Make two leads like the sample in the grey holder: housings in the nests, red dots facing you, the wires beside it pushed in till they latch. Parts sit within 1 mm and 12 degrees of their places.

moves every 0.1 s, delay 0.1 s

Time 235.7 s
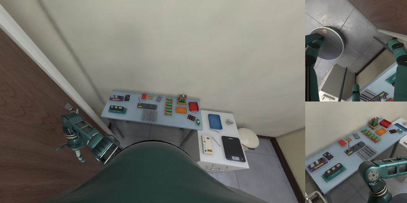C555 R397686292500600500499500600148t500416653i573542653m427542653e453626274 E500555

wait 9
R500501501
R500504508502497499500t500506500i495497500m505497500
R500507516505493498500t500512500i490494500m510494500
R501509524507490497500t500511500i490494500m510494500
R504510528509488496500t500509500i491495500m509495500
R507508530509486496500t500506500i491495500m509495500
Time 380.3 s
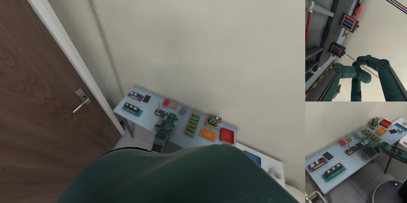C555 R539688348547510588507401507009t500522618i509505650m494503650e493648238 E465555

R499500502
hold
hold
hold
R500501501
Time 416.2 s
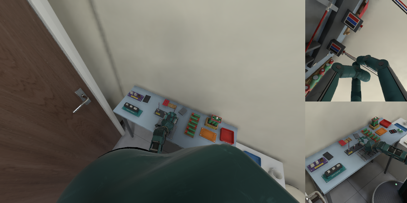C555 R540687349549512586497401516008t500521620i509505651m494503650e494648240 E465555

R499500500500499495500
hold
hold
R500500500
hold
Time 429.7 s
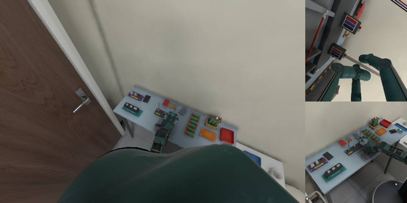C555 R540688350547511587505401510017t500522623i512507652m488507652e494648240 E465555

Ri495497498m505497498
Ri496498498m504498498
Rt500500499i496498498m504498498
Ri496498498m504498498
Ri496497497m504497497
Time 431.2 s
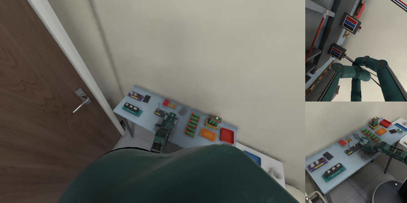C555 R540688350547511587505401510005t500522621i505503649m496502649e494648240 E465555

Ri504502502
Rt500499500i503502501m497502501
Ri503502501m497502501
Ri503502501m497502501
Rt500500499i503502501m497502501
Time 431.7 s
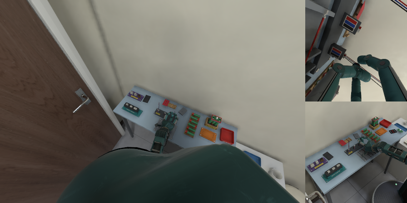C555 R540688350547511587505401510013t500521620i511506652m491505651e494648240 E465555

Rm497502501
Rm497502501
Rt500501498
Rt500501499
hold
Rt500500501
R498500496t500500503
R493499486t500500503
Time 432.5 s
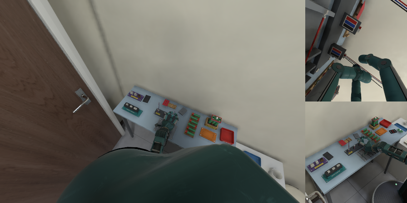C555 R540688349547511587505401510019t500523619i513508652m487508653e494648239 E465555

R492492477500501500500t500500504
R500476474500502499500t500500504
R511462478500503499500t500500502
R519455485499503499500t500500499
R520453495499503499500t500500499
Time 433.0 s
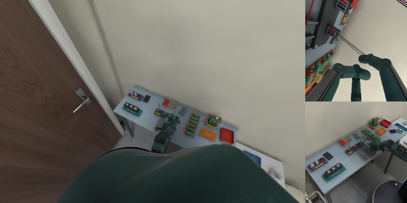C555 R543674338550511586505401510019t500523623i513508652m487508653e490647229 E465555

R515455513498501500500t500500499
R507462529498499502500
R500475539499498502500t500499501
R498488541499498502500t500499502
R504497536499498502500
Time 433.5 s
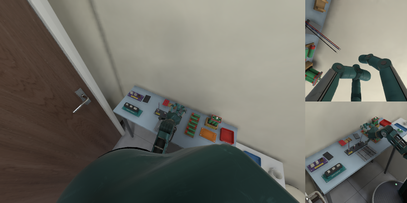C555 R546657352549515586507401513019t500522624i513508652m487508653e496648245 E465555

R510501528t500501498
R511504518t500501498
R507505511
R503504505
Rt500499502
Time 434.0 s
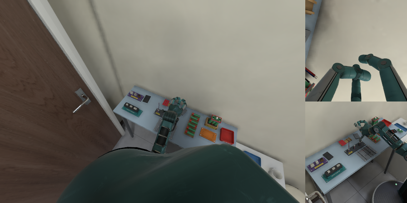C555 R550659362548516586508401514019t500523622i513508652m487508653e499647254 E465555

R500501500
R500501500
R500501500t500500498
R500501500
R499501501
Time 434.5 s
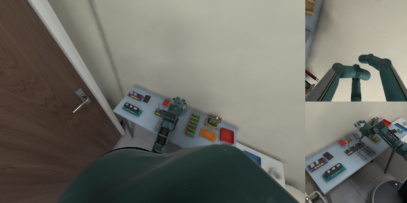C555 R550660362548516586508401514019t500522622i513508652m487508653e499647254 E465555

R498501502t500500501
R498500503t500500502
R499500504t500500502
R499500504
R499500503t500500498
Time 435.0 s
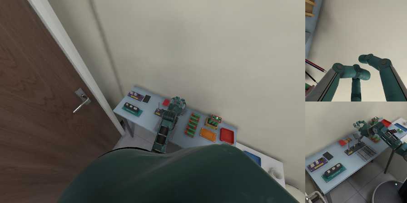C555 R549660363548516586508401514019t500522624i513508652m487508653e500646255 E465555

R498500503t500500498
R498500503
R499500503
R499500502t500500502
hold
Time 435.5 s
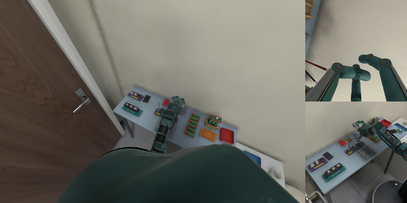C555 R548660365548516586508401514019t500522623i513508652m487508653e500646257 E465555

R500500501
R500501500t500500498
R500501500t500500498
hold
Rt500500501
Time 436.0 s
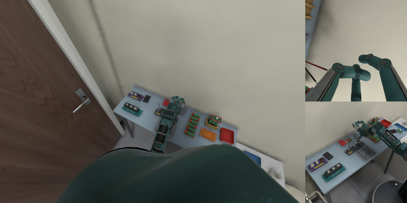C555 R548660365548516586508401514019t500522622i513508652m487508653e500646257 E465555

Rt500500502
Rt500500502
hold
R500499500t500500498
R500498500t500500498
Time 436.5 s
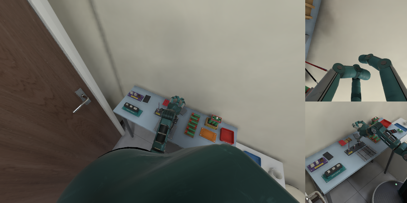C555 R548660365548516586508401514019t500522624i513508652m487508653e500646257 E465555

R500498500
R500498500
R500496500t500500502
R500495499
R501495494
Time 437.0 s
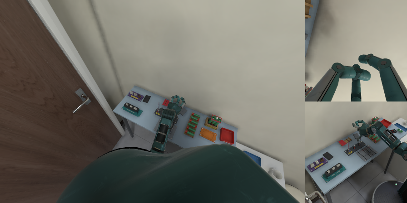C555 R548658365548516586508401514019t500522624i513508652m487508653e500646257 E465555

R500496487t500500498
R495497478t500500498
R491499473
R489500474
R490500481t500500502
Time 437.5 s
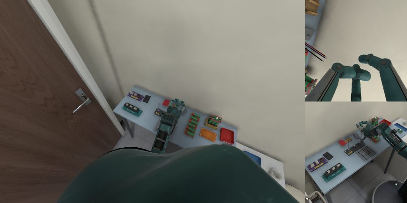C555 R546657355548516586508401514019t500522622i513508652m487508653e497647249 E465555

R495500491
R499500498
Rt500500498
Rt500500498
hold
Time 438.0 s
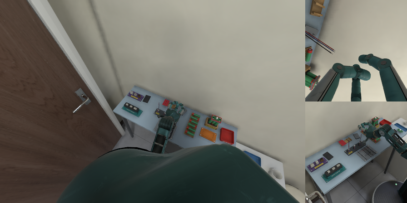C555 R544657351548516586508401514019t500522622i513508652m487508653e495648244 E465555

Rt500500501
Rt500500502
hold
R499500503
R497500509t500500498
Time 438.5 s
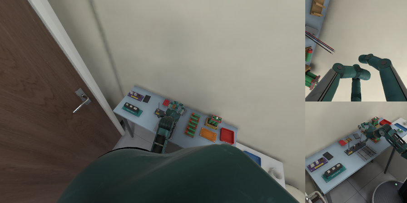C555 R544657352548516586508401514019t500522624i513508652m487508653e496648245 E465555

R497499515t500500499
R504500520t500500499
R510502521
R510504517t500500501
R506505511
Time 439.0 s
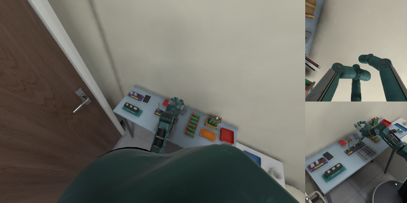C555 R546658361548516586508401514019t500522623i513508652m487508653e499647253 E465555

R502504504
R500502500t500500498
Rt500500498
R500501500t500500499
R500502500t500500501
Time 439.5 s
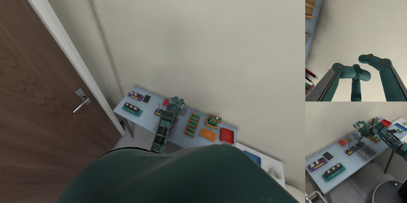C555 R547659362548516586508401514019t500522622i513508652m487508653e499647254 E465555

Rt500500502
R500501500
R500501500
R500501500t500500498
R500501500t500500499
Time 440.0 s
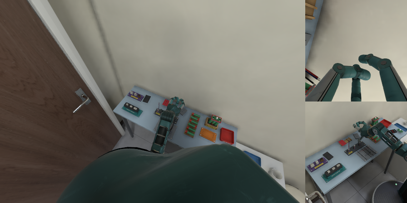C555 R547660362548516586508401514019t500522624i513508652m487508653e499647254 E465555

Rt500500499
hold
Rt500500501
Rt500499502
hold
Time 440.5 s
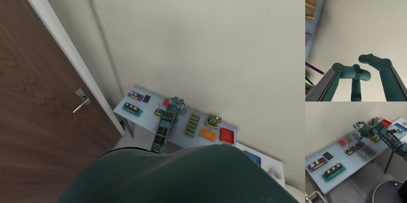C555 R547660362548516586508401514019t500522624i513508652m487508653e499647254 E465555

Rt500500498
Rt500500498
R500499500
Rt500500501
R500498500t500500502
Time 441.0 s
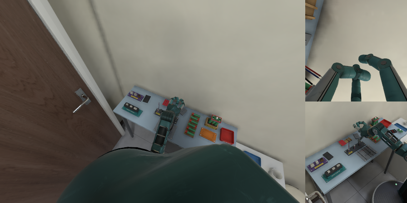C555 R547660362548516586508401514019t500522622i513508652m487508653e499647254 E465555

R500497500t500500502
R500496500
R499495499t500500498
R497495496t500500498
R495496491
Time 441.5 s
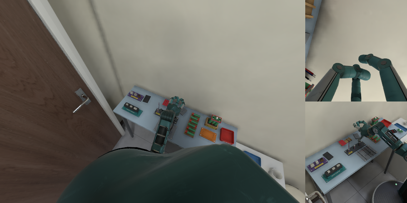C555 R546658362548516586508401514019t500522623i513508652m487508653e499647254 E465555

R492497485
R490498482t500500502
R489499481
R491500484
R495500492t500500498
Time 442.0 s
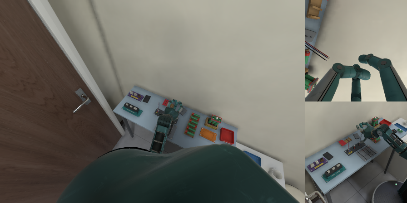C555 R542657354548516586508401514019t500522624i513508652m487508653e496648247 E465555

R499500498t500500498
hold
hold
Rt500500502
hold
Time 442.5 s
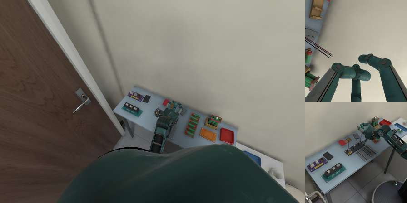C555 R541657352548516586508401514019t500522623i513508652m487508653e495648244 E465555

hold
R504502507t500500498
R509503514t500500498
R511502518
R511502519
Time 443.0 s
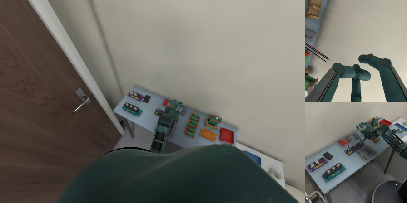C555 R544658356548516586508401514019t500522622i513508652m487508653e496648247 E465555

R508504515t500500502
R505505509
R502503504
R501502501t500500498
R500502500t500500498
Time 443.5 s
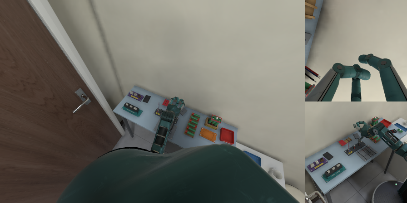C555 R547659362548516586508401514019t500522624i513508652m487508653e499647254 E465555

hold
R500501500
R500501500t500500502
R500501500
R500501500
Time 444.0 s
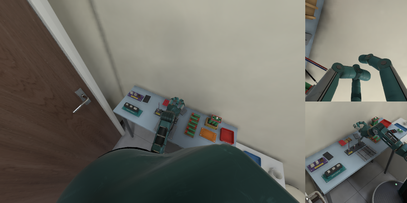C555 R547660362548516586508401514019t500522624i513508652m487508653e499647254 E465555

R500501500t500500498
R500501500t500500498
hold
Rt500500501
Rt500500502
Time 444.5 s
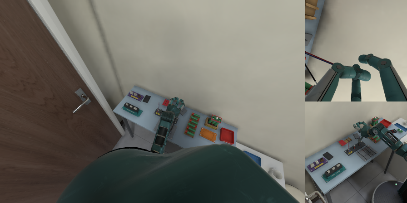C555 R547661362548516586508401514019t500522622i513508652m487508653e499647254 E465555

hold
hold
Rt500500498
R500499500
R500498500
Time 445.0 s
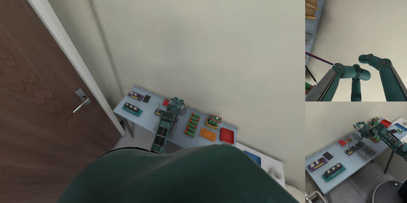C555 R547660362548516586508401514019t500522622i513508652m487508653e499647254 E465555

R500498500t500500501
R500497500t500500502
R499495499
R498495496
R496496493t500500498
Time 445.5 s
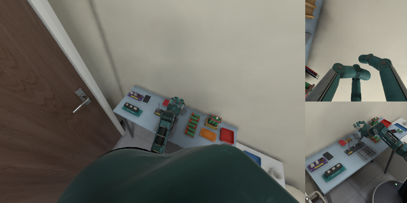C555 R547658361548516586508401514019t500522624i513508652m487508653e499647253 E465555

R493497488
R490497483t500500499
R489499481
R490500482t500500502
R494500489
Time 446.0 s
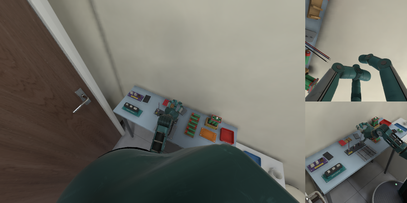C555 R542658353548516586508401514019t500522623i513508652m487508653e496648245 E465555

hold
Rt500500498
Rt500500499
Rt500500499
hold
Rt500500501
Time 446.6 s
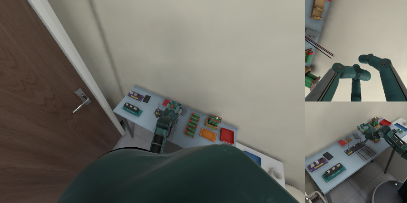C555 R541658352548516586508401514019t500522623i513508652m487508653e495648244 E465555

Rt500500502
R501500499
R504499497499496499500t500500498
R508499494497491499500t500500499
R512502492495487499500t500500499
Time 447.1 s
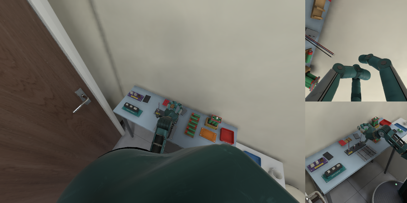C555 R542657351544517588506401515019t500523623i513508652m487508653e495648243 E465555

R515504494494485499500
R515507496494483499500t500500501
R514509499494482499500
R511510500495482499500
R508510501495482499500t500500499
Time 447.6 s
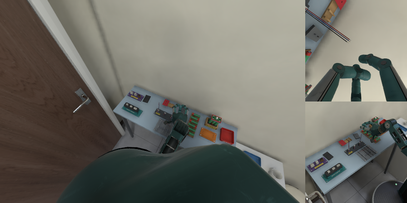C555 R549661349517526595498404526019t500522624i513508652m487508653e501647249 E465555

R506510501495482499500
R506510501495482499500
R506511502495482500500
R506512502494481500500t500499501
R505513501495481500500t500499502
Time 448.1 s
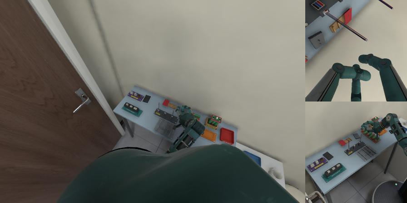C555 R552667350484534593487406532019t500523623i513508652m487508653e513644258 E465555

R505514501495482501500
R505516501495482500500t500501498
R504517501496482500500t500501498
R502519500497481500500
R501520499497481499500
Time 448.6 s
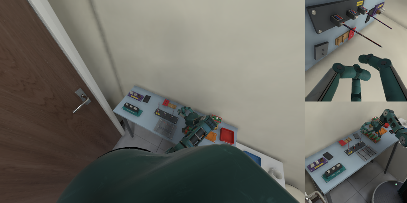C555 R553676350453541579477409533019t500523623i513508652m486508653e527636268 E465555

R500519497497482499500t500499502
R498517496497482499500
R496516494497482499500
R493516493497484498500t500501498
R490516493497487498500t500501498
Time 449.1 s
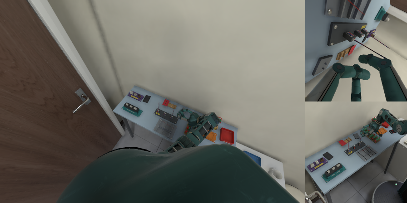C555 R551685347430544556465410527019t500522624i513508652m487508653e538625278 E465555

R487516495498489499500
R487511500499494499500
R488506505t500499502
R492503504
R497500502500500500500
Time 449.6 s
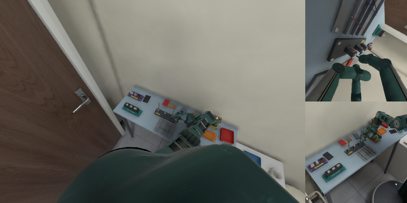C555 R545691346424547546460412524019t500522623i513508652m486508653e538623282 E465555

Rt500500498
hold
hold
R497500501t500500501
R493500503
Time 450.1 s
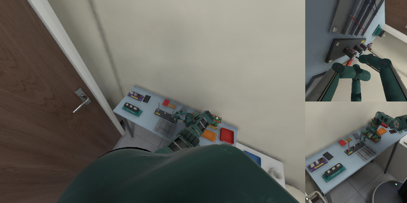C555 R545691346424547546460412524019t500522622i513508652m486508653e537623282 E465555

R492500504t500500502
R494500503
R495500502t500500498
R496500501t500500498
R498500501
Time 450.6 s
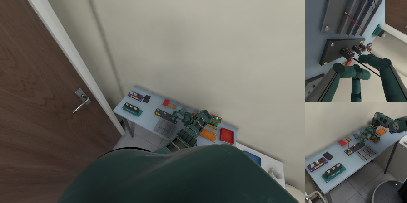C555 R541692348424547546460412524019t500522623i513508652m486508653e534625282 E465555

hold
Rt500500502
hold
Ri496498500m504498500
Rt500500498i494497497m506496497
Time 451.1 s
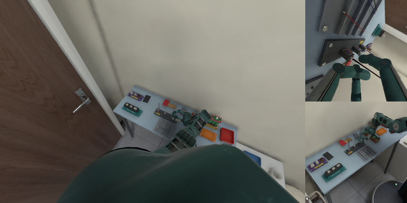C555 R541692348424547546460412524018t500522624i513507653m487508653e534625282 E465555

Rt500500498i494496497m507496497
Ri493496496m507496496
Rm506497497
Rt500500502i495497498m506496497
Rt500501500i494497497m507496496
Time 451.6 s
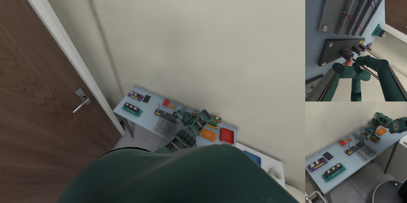C555 R541692348424547546460412524009t500522623i507504650m493504650e534625282 E465555

Rt500500499
Rt500499500i493496496
Rt500498500
Rt500499499
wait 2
R500500501
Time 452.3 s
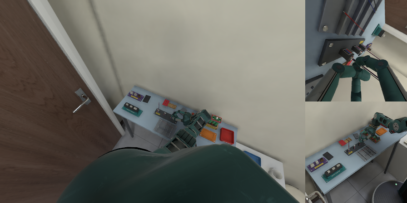C555 R541692348424547546460412524008t500521621i507504650m493504650e534625282 E465555

hold
R499500502
R499501502
hold
R500501500
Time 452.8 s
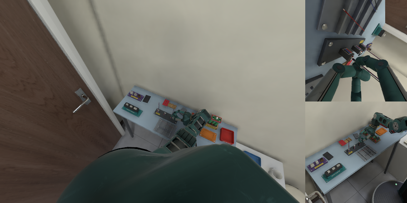C555 R541692349424547546460412524008t500521621i507504650m493504650e535624283 E465555

R499502500
hold
hold
hold
R499502500
R500502500
